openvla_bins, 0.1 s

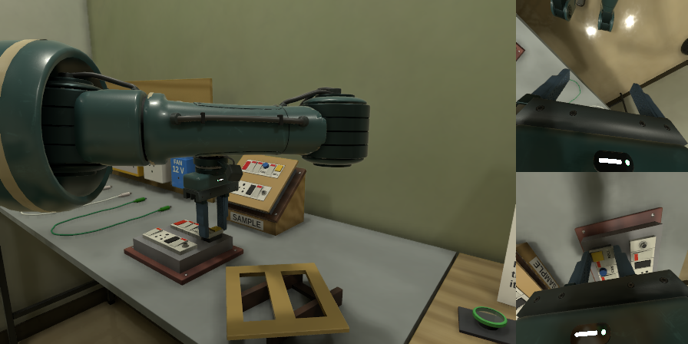R -94 116 715, 0 98 22, -64 17 -75, 41. L -588 -54 619, 0 98 22, -100 0 -1, 110. Base. Camera 1116, 0 -97 -22

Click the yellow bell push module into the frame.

128 133 128 128 128 128 72 128 128 128 128 128 128 255 128 128 128
